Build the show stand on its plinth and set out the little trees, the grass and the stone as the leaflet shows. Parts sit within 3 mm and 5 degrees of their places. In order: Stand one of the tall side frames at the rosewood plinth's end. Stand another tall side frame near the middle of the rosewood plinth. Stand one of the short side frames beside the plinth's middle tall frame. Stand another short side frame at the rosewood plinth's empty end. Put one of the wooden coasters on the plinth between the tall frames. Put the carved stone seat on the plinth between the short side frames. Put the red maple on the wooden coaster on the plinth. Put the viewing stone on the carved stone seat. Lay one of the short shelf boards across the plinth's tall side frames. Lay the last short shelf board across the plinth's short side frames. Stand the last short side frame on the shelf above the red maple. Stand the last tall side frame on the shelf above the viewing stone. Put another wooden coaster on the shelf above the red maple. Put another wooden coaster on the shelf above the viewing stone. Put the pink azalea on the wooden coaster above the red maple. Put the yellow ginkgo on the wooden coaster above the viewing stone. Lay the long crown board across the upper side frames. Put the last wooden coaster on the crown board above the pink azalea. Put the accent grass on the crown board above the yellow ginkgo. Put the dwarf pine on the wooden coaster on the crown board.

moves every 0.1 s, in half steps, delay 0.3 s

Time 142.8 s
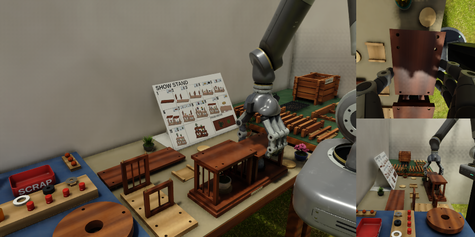C520 R565599449498600496562498421104t500435676i530563678m500563678r470563678e587453394

hold
R500502500
R500506500
R500506500
R500504500
hold
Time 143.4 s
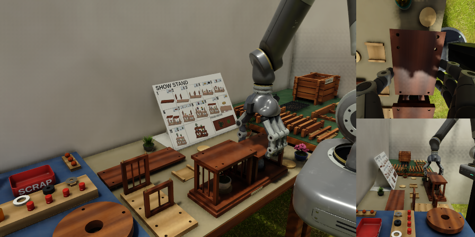C520 R565600449498600496562498421104t500436676i530563678m500563678r470563678e587453395

hold
Rt500517500i500495501m500491501r500495501
Rt500505503i500508501m500500503r500505501
Rt500487504i500537494m500511503r500532497
R501504498t500474500i500551485m500523500r500547489
Rt500473498i500545483m500519499r500546483
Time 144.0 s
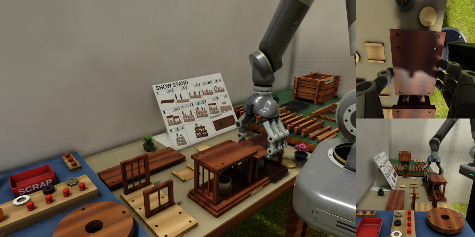C520 R565600449498600496562498421105t500436676i530564678m500564678r470564678e586453395

Rt500483497i500525486m500514498
Ri500512491m500507498r500516489
Rt500496499i500508493r500510492
Rt500498499m500503499r500507494
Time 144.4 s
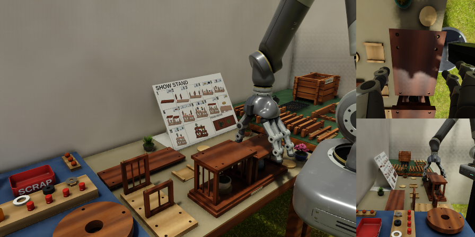C520 R565601449498600496562498421149t500413678i530615665m500585679r470611667e586453396

R500490500t500507499m500492500
R500474500t500512499i500501499m500488500
R497454497500494500500m500488500
R489436494500484500500t500509499m500489499
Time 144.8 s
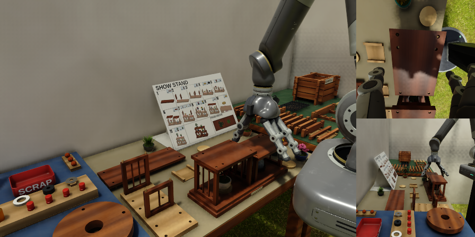C520 R565601449498600496562498421152t500408676i530624657m500590678r470624658e587453395

R480434489500468500500t500508500m500489500
R470444484500450500500t500508500m500488500
R463460479500440500500t500507500m500495500
R463474479498438499500t500507500m500495500
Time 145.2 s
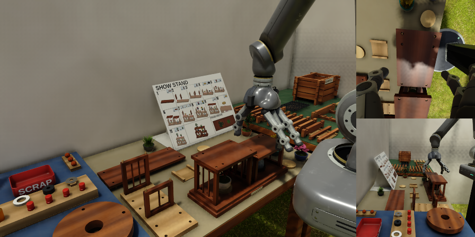C520 R563589448498600497568499427129t500421676i530624657m500574678r470625657e592450385

R463486477498438499500t500507500m500496500
R461496478500440500500t500503500m500499500
R463500479500440500500t500503501i500498502m500488501r500497503
R463500479500438500500t500501500i500501500m500498500r500500501
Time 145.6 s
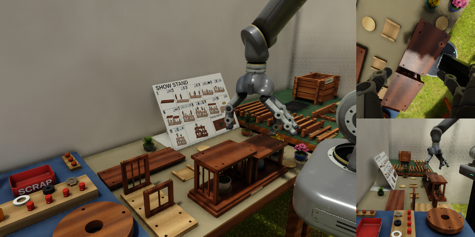C520 R556581444500600496593498465113t500429676i530624657m500565678r470625657e593450380

R463500479499438502500t500504500
R463500477499440502500t500501500i500501500m500501500
R463500477499440502500t500503500m500503500
R463500479500438500500m500502500r500502498
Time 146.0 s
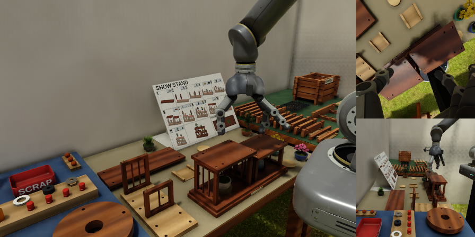C520 R547581439502600497599498512103t500432677i530625657m500559679r470625657e592450380

R461500478500438500500
R463500477499440502500
R463500477499440502500
R463500479499440502500i500502498
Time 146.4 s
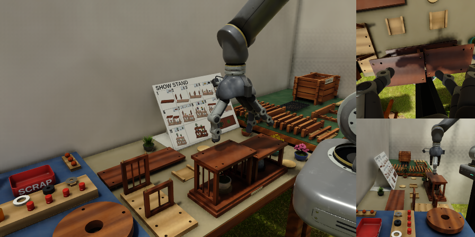C520 R539581434503600499583498556104t500435676i530624658m500562678r470623659e590450380

R463500479499438502500
R463500479499438502500
R463500477499440502500
R463500477500440500500
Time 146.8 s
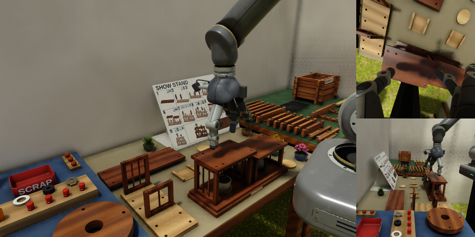C520 R530581429503600500548499588103t500435676i530623658m500562678r470623659e588450380

R463500479500438500500
R463500479499438502500
R463500477499440502500
R465500478499440502500
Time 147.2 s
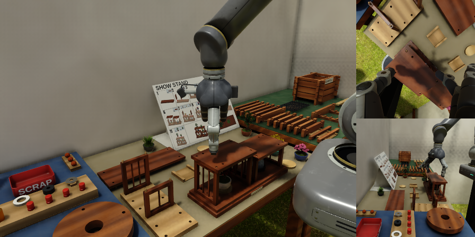C520 R522581424502600501502499600103t500435676i530623659m500562678r470623659e585451382

R463500479499440502500
R463500479500440500500
R463500479498438499500
R463500479497438501500
